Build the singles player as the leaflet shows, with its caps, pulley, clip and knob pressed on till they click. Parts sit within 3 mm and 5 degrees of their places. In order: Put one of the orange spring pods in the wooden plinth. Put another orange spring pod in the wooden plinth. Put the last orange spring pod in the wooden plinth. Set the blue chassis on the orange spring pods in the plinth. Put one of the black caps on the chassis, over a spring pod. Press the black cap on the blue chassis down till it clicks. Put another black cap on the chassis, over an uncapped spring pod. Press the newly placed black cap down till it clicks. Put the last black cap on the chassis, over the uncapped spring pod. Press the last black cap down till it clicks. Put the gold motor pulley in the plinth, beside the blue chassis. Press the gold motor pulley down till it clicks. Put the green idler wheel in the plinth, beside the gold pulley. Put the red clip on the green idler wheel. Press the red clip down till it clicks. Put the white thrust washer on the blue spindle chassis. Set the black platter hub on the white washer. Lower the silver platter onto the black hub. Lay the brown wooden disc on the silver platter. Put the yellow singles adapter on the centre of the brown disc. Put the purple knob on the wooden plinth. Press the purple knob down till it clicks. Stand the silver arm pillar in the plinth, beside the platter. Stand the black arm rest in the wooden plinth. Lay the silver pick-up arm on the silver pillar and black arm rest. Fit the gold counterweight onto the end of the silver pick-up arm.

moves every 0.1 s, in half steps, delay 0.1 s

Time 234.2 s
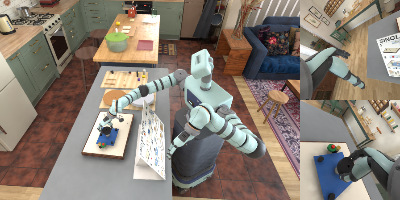C543 R432742438500600501409501460050t513509604i520571605m505571606e490715510 L533675359500600500578500563081t513510603i520411604m505411605e615668360

R503518504
R501522503t499509500
R501520503
R503518504498500499500t500507500i500497500m500496500
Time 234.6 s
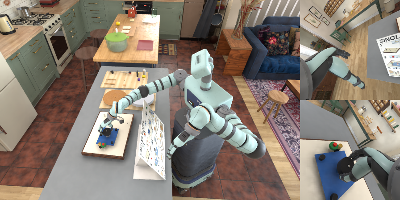C543 R431747438500600501409501460050t513509604i520571605m505571606e491717510 L533675359500600500578500563081t513510603i520411604m505411605e615668360

R503514504t501502500i500499500m500499500
R503508504t501500500i500501500m500501500
R503502504t501499500i500502500m500501500
Rt500498500i500502500m500502500
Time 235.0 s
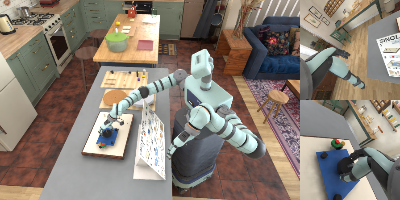C543 R432751438501600501409501460051t513508604i520572605m505572606e491719511 L533675359500600500578500563081t513510603i520411604m505411605e615668360

Rt500497500i500503500m500503500
Rt500495500i500504500m500504500
R501486503i500502500
R502474501i500501500
R504462502
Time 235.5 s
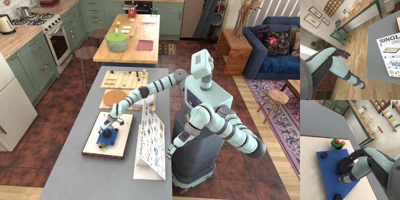C543 R432751438501600501409501460059t513504605i520576605m506576606e491719511 L533675359500600500578500563081t513510603i520411604m505411605e615668360

R503454504t499497500i500503500m500503500
R503460504t499492500i500509500m500508500
R503472504t500488499i500510500m500512500
R501484503i500508499m500510499
